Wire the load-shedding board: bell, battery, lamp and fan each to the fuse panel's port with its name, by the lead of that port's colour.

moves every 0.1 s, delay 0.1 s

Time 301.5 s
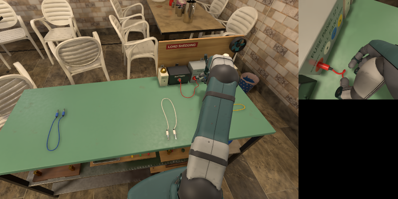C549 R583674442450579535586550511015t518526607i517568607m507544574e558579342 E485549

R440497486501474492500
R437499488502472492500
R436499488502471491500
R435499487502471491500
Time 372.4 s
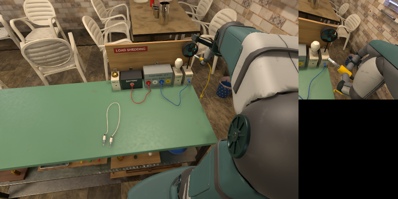C549 R559599386482596522553490584002t520534607i519557608m506545562e534536264 E485549

R484537499499494498500
R484537499499493497500
R482540499499492497500
R478543499499491497500
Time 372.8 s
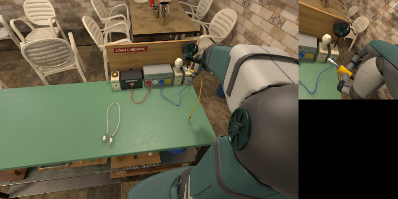C549 R551617385484597519543489590002t520534607i519557608m506545562e535536268 E485549

R474545498498491497500
R471545498498490498500
R471545498498489497500
R471545498498489497500
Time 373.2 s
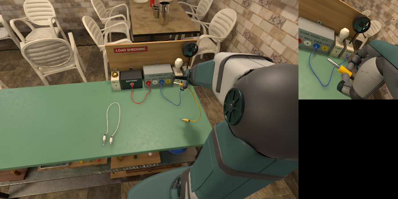C549 R542634384486598515530490595002t520534607i519557608m506545562e536536274 E485549

R470545497498489497500t499512494i502487491
R470545497498489497500
R470545498498489497500
R470546498498489497500
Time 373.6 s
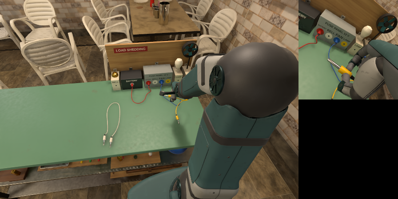C549 R528656383490599509512493599002t519534607i519557608m506545562e535539292 E485549

R470545498498489497500
R470545497499489497500
R470545497499489497500
R470545497499489497500
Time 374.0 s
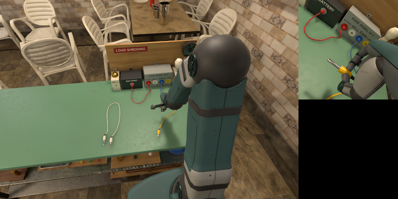C549 R517675381493600505495495600002t519534607i519557608m506545562e530546311 E485549

R472544497499490497500
R475542497499491498500
R483532498499494499500
R492522499
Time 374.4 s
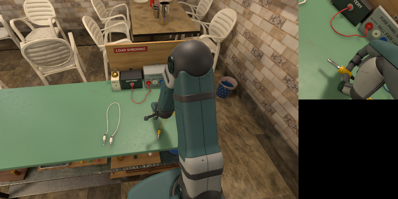C549 R507692380497600502482497598002t519534607i519557608m506545562e524557325 E485549

R498514500
R499511499
R500508500
R500505500
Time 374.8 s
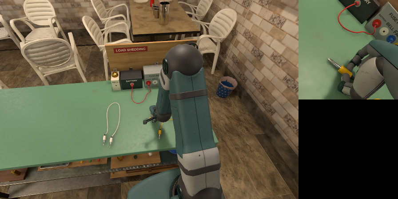C549 R506697380496600502482497598002t519534607i519557608m506545562e522560329 E485549

hold
hold
hold
Rt500510496i502489493
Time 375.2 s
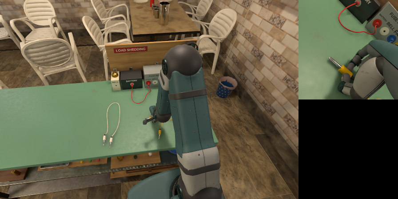C549 R506698380496600503482497598002t519534606i519557608m506545562e522561330 E485549

Rt500507497i502491494
R501503500500504503500t499504499i501493496
R502503500499508506500t499503499i501494496
R502502500499511508500t499502500i501496498
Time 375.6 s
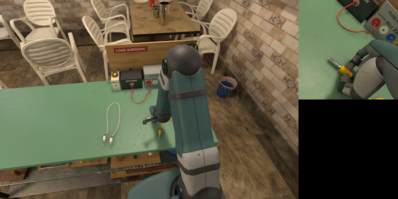C549 R506698380493600503486496599002t518534606i518557608m506545562e522561330 E485549

R502503500499514510500i501496498m500499502
R502503499500515512500t500501500i501497499m500499503
R501503499500515512500i500497499m500499504
R501503500501514512500i500498499m500500503
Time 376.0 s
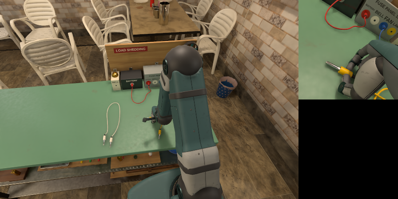C549 R506698380479598505506496600002t518534606i519557608m506544565e523562331 E485549

R501503500502514513500m500500503
R501503499502514513500m500500503
R501502499503513513500i500498500
R501502499503511512500m500500502
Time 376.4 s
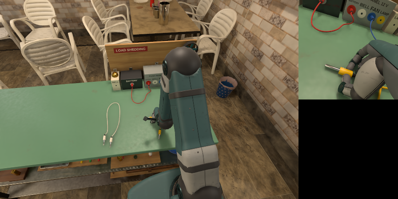C549 R505698380463592513526496596003t518534606i519558607m506544568e523564333 E485549

R501502499503509509500t500501500
R501502499502505505500m500500502
hold
hold
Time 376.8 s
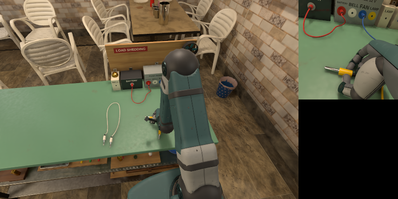C549 R505698381455587521536496593003t518534606i518558608m506544570e523567335 E485549

R500502500t500502499i500496498
Rt501506498i501493497
Rt501510495i502489494m500500497
R501501500t502513494i503487493
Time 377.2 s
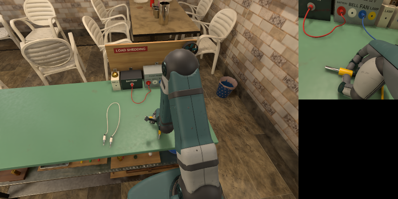C549 R505698381455587521536496593002t518534606i518557607m506544570e523567335 E485549

R501497500m500500497
R501492501m500500497
R502483502500501501500t501513493m500500497
R505476505499503501500m500500497
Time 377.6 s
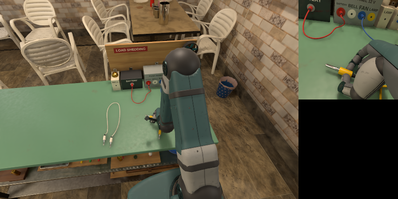C549 R506694381455587521537497593002t518534606i519557608m507544566e524564333 E485549

R514473514496508504500
R524474523493514507500m500501498
R531479529491518509500
R534483531490520509500
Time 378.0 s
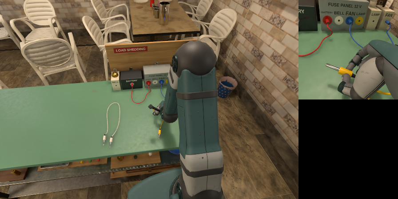C549 R512685388452585522550506587002t518534606i519557608m507545564e528557326 E485549

R536487533490521510500
R537489534490521510500
R538491534490521510500
R539493534491522510500
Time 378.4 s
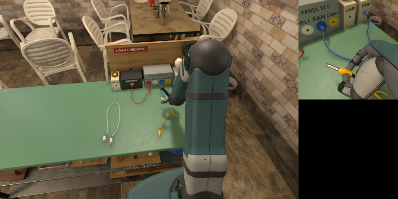C549 R528679404446580526573529562002t518534606i519557608m507545563e536555324 E485549

R540495534491522510500
R540497534491521509500
R539499535491521509500
R538503535491521509500
